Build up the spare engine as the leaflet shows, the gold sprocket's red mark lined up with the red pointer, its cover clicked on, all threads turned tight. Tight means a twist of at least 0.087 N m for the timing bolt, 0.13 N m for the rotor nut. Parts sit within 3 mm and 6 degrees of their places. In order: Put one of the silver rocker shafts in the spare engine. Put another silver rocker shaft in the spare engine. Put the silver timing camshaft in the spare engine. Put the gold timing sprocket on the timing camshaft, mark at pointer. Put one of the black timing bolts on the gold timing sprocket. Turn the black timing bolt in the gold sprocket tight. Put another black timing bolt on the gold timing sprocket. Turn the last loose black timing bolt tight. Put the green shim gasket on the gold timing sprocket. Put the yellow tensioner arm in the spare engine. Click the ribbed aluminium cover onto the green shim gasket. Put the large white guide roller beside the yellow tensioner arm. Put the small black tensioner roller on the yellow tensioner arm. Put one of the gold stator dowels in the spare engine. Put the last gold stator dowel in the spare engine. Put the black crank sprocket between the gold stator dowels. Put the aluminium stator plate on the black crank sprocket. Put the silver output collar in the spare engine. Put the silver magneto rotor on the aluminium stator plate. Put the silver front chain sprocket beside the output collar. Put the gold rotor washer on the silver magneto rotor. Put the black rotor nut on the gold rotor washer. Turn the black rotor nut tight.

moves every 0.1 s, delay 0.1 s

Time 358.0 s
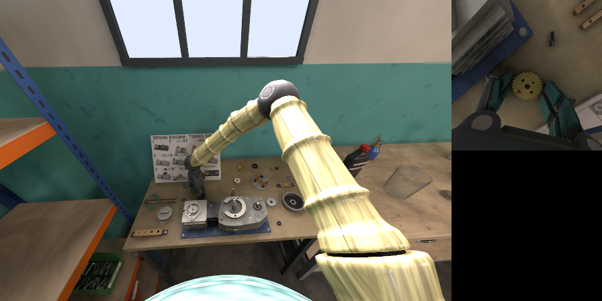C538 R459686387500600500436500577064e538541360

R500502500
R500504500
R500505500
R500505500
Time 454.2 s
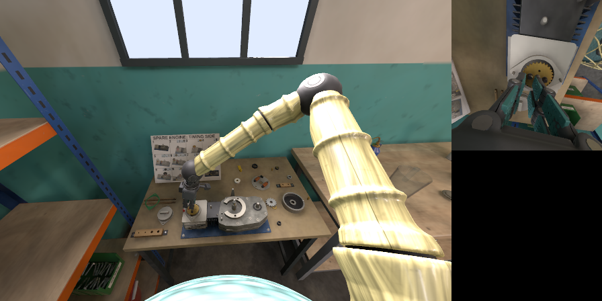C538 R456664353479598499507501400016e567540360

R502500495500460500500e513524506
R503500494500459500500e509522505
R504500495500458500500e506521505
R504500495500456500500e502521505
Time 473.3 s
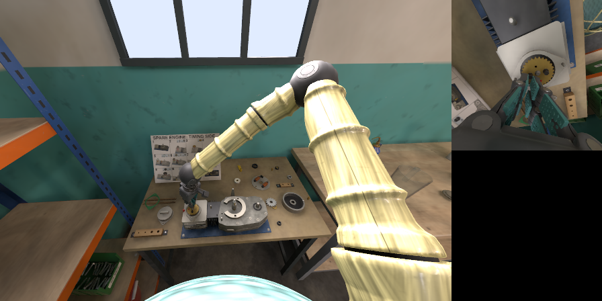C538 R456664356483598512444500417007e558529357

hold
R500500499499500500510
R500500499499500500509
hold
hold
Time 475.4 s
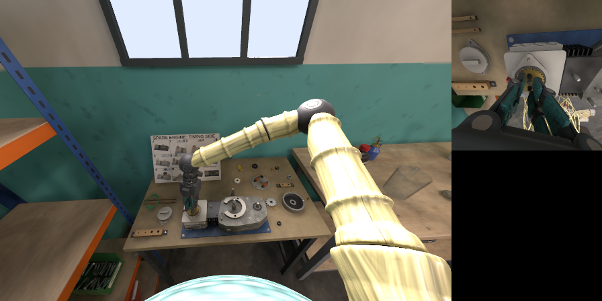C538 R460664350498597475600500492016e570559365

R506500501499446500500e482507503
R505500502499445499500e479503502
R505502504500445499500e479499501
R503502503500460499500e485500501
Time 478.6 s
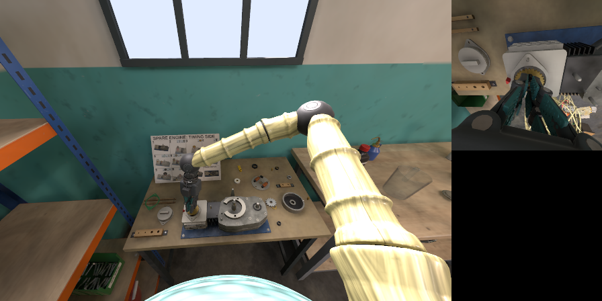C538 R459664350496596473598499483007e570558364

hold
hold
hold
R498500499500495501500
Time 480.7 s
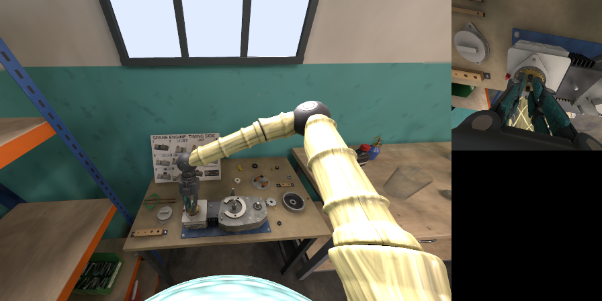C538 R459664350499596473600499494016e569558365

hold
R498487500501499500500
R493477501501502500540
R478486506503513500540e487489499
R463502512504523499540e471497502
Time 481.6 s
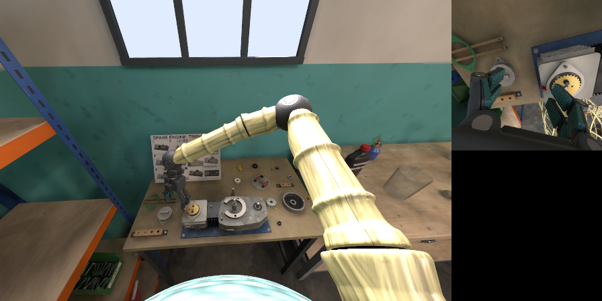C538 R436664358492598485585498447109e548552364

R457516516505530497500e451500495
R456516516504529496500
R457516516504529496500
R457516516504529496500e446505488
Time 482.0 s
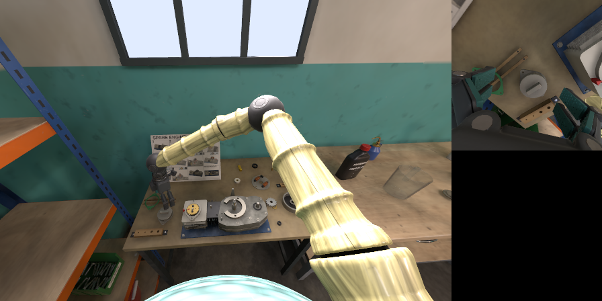C538 R418671365494600493554498416112e525553361

R457516516503529495500e446513487
R458516516502529495500e447516485
R465513513502524496500e457515486
R475510509502518497500
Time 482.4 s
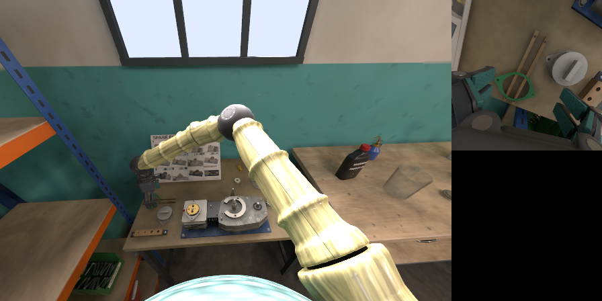C538 R401677372500600497516498401112e504559355

R487505504501510499500
R496501502
hold
hold
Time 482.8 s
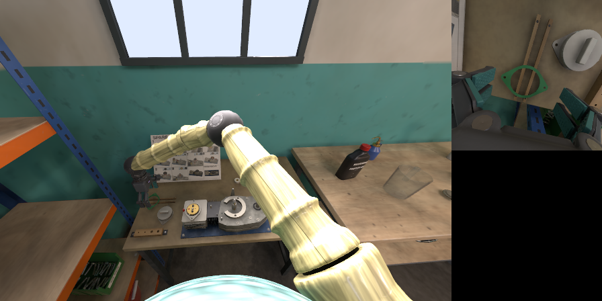C538 R397678373500600498507498400112e500561354

hold
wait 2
R500501500
R500501500
hold
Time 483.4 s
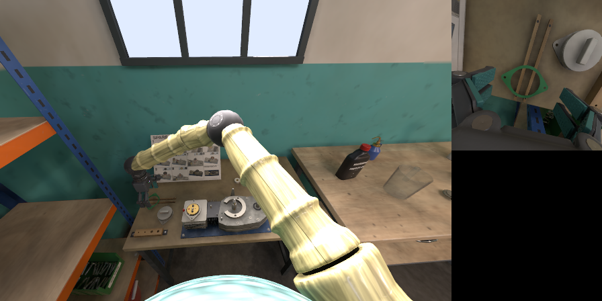C538 R397678373500600498507498400112e500561354

hold
R499512501501499500500
R497524502502499501500
R497526501
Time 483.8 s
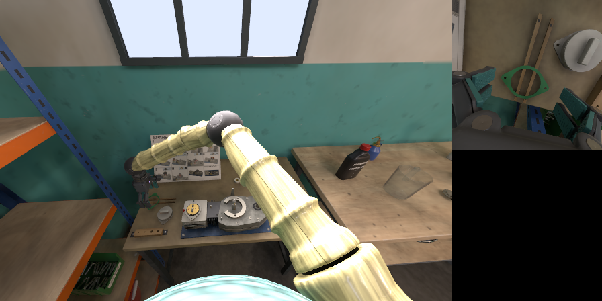C538 R397682373500600499508499400112e498564353

R498520501e497514500
R500511500501500500500e499508500
hold
hold
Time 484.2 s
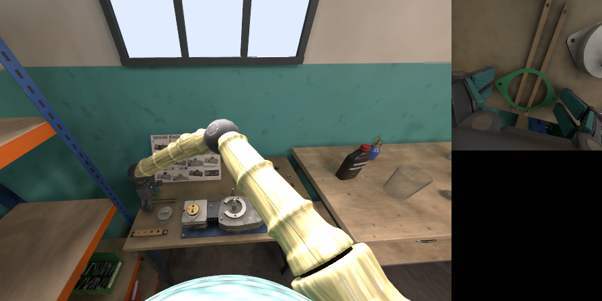C538 R396689373500600500508500400112e497568353

R500499500500500500460
R500499500500500500460
R500500500500500500460
R500500499500500500490
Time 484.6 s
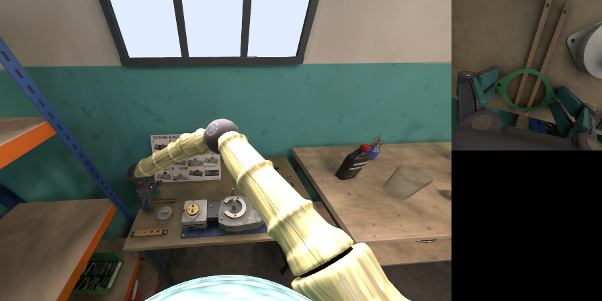C538 R396689374500600501508501400102e497568353

R500500499500500500490
R500500500500500500490
hold
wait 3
R501486500
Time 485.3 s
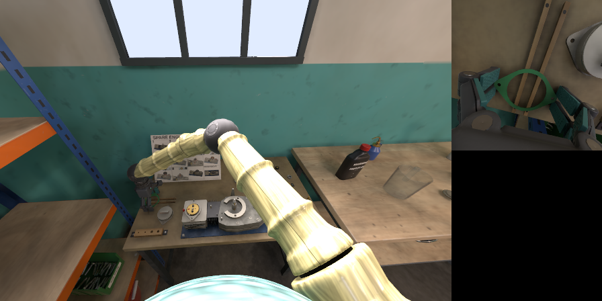C538 R396689373500600500508500400101e497568353

R503470499
R510456496e517467503
R519452492e525461504
R530456488e533457504
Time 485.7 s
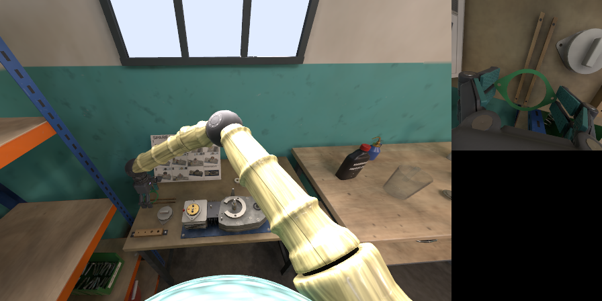C538 R399675372499600501508501400101e504554354

R540466484e538460504
R547476482e541465504
R551485481e541469503
R553493480e540474502
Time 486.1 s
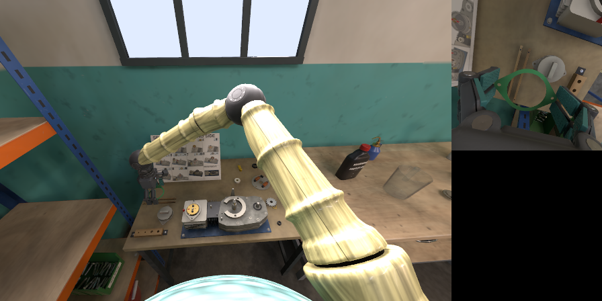C538 R417662366499600501508501400101e520538355

R554497480e539478501
R554500480e538481500
R554502480e536482498
R554505479e535483497
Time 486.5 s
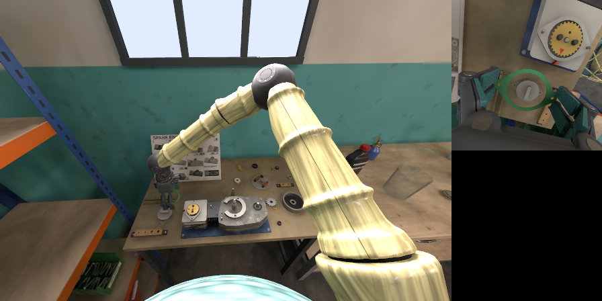C538 R440661357499600501508501400101e537528355

R552507480e533488498
R538513486
R522517492
R509513496
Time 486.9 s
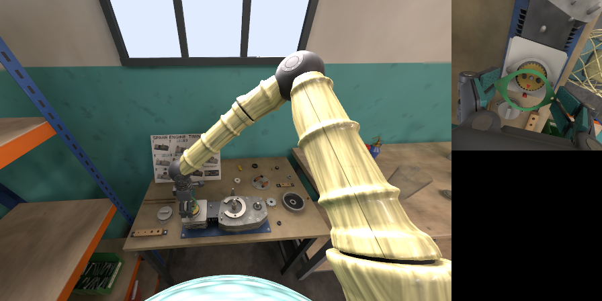C538 R458665350499600501508501400101e546525355

R502505499500501499500
hold
hold
hold
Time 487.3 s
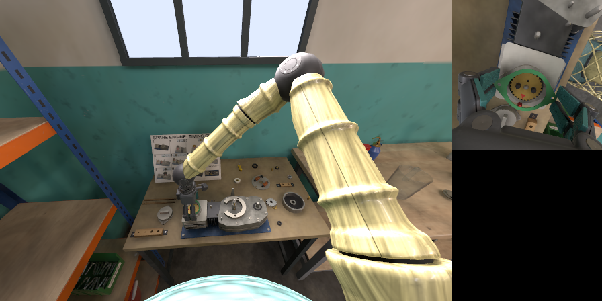C538 R460667350500600500507500400101e546525355

R501502501
R501504501
R501505501
R500505500
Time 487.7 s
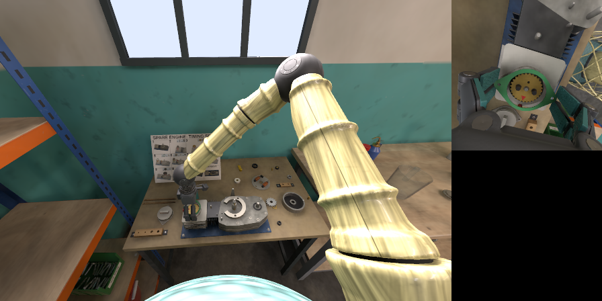C538 R460668350500600500507500400101e546526355

R500505500
R500505500
R500506500
R500506500
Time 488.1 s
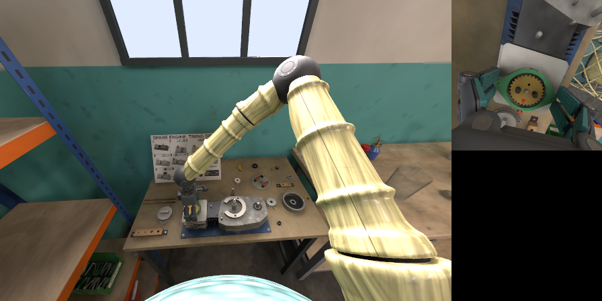C538 R460670350500600500507500400101e545527356

R500500500500500500500
hold
hold
hold
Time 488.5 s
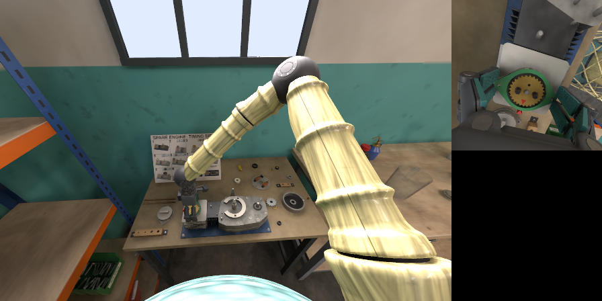C538 R460670350500600500507500400101e545527355

hold
hold
R500500500500500500510
R500500500500501500508
hold
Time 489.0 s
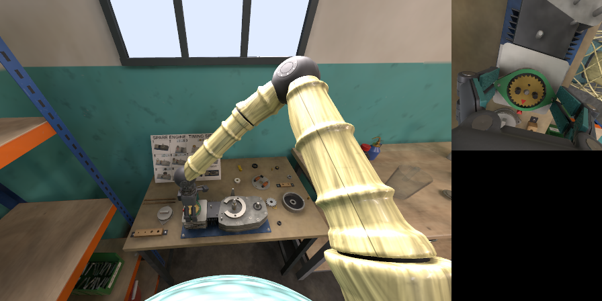C538 R460670350500600500507500400110e545527355

hold
hold
hold
R500486500
R502473502
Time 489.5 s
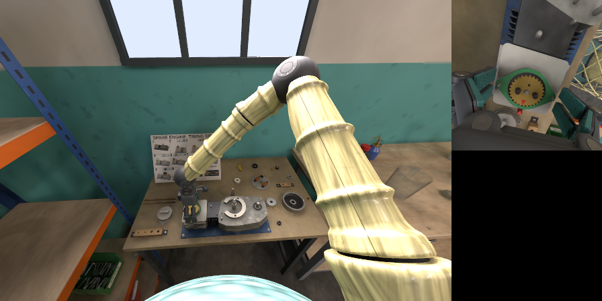C538 R460668350500600500506500400109e545525354

R512472516e527488496
R523481531500499500460e537498500
R530490541500499500460e540505502
R533496544500499499460
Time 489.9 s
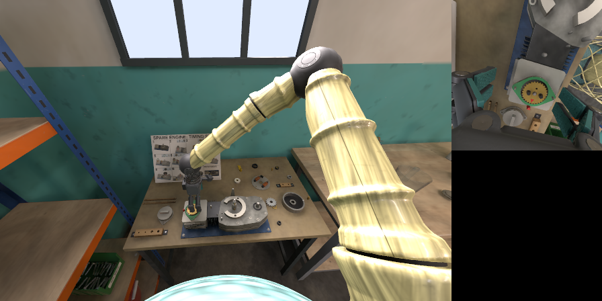C538 R468659361500600500507500400098e559523354

R532498543500499499460
R531498543500499500460e534511501
R532498544e533513501
R534500545e530512500
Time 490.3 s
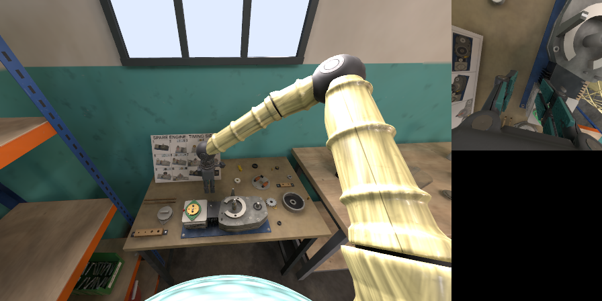C538 R483658381500600499509500400034e574527354

R533500545501499500500e526512500
R531500543e523513501
R531500543500499499500e520513501
R532501544e518514501
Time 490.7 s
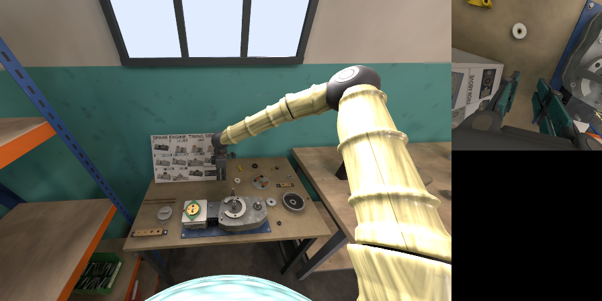C538 R497659400500600499510499401034e585534355

R532504544501499500500e516515501
R532505544501499500500e514517502
R531508542e511519503
R531511542501499500500e508522505
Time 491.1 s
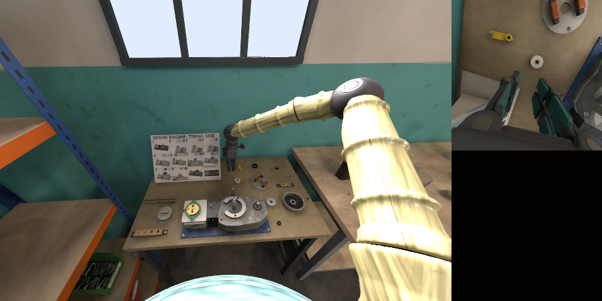C538 R511661419500600499511499401034e592541356

R529518541e505524506
R526525536e501526507
R518528525501499499500e498525507
R509526513
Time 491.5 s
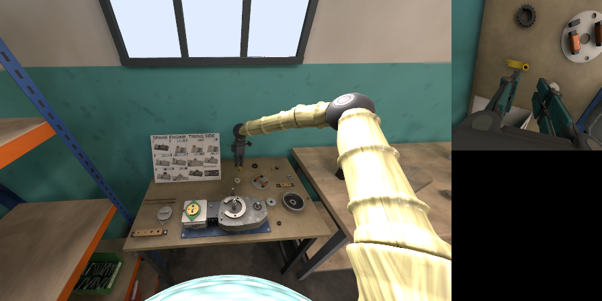C538 R521671434500600499513499401034e593553358

R502515504
R500505500501500500500
hold
hold
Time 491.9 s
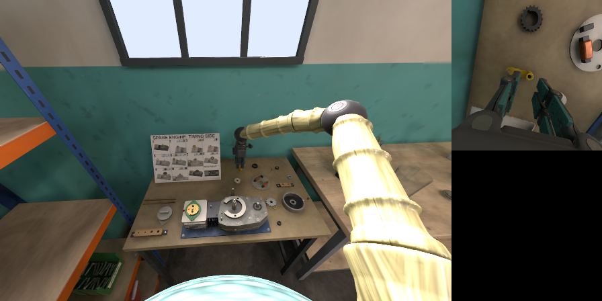C538 R522675435500600500513500401034e592555359

hold
hold
R498499499
hold
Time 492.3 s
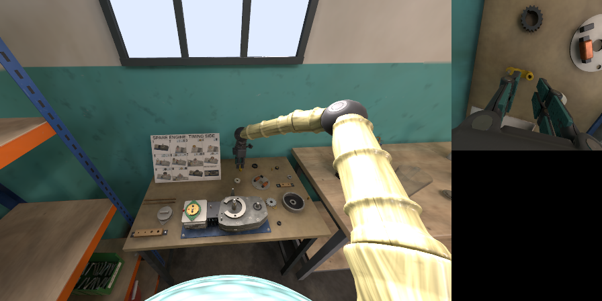C538 R522675435500600500513500401034e592555359

hold
hold
R499511498500497500500
R498522497500494500500
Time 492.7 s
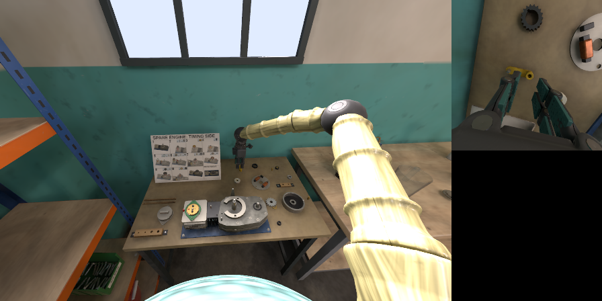C538 R522676435500600500515500401034e592556360

R498524497500495500500
R498518499
R499509499
R500503499
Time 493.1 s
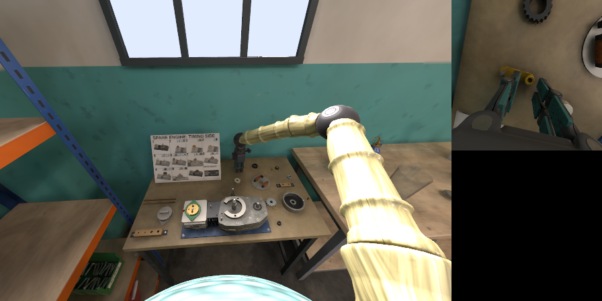C538 R521685434500600500519500402034e590560361

hold
R500500500500500500466
hold
hold
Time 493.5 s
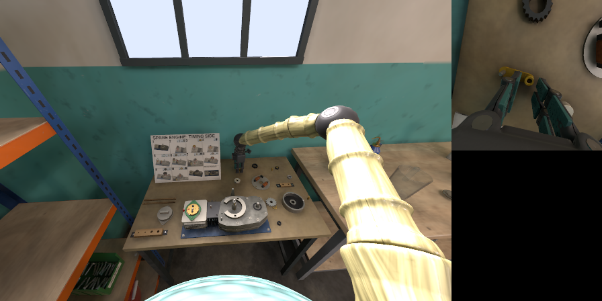C538 R521685434500600500519500402017e590560361

hold
hold
hold
R499485500e505493497
R499470498500499500500e509484494
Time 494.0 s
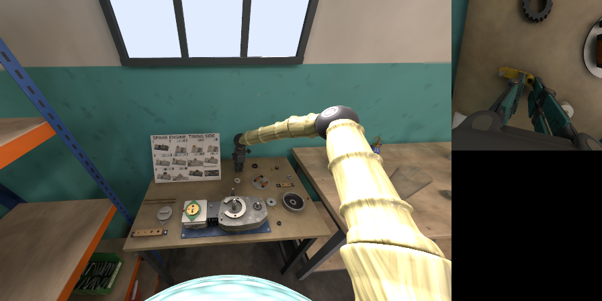C538 R521683434500600500519500402017e591559360

R498456494e510475492
R496450488500498500500
R494450480
R491454472499498500500e512467486
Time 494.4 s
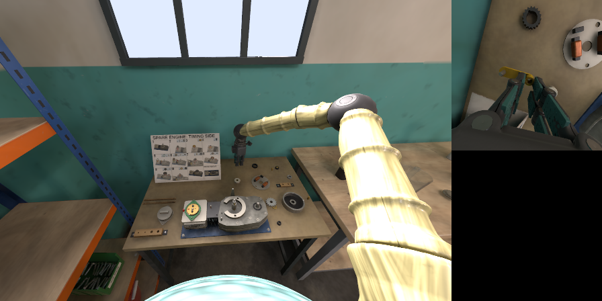C538 R520663429500600501521501402017e596546356

R489461465499497500500e512470486
R487467459499497500500e510471486
R485475454499498500500e508473486
R484481450499498500500e505476487
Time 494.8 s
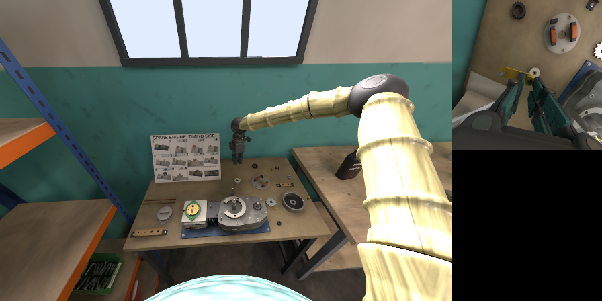C538 R515648412500600501525501403017e600533350

R484487448499498500500e504479489
R484491448499498500500e501482491
R483496448499498500500e498484493
R483498447499498500500e495485494
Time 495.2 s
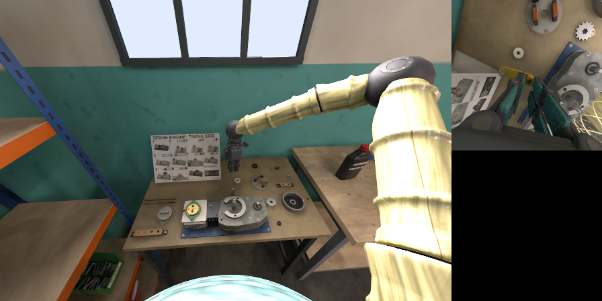C538 R508644390500600501528501404017e601524345

R483500446499498499500e493487496
R483501446499498500500
R483504447499497500500
R483505448e485489500
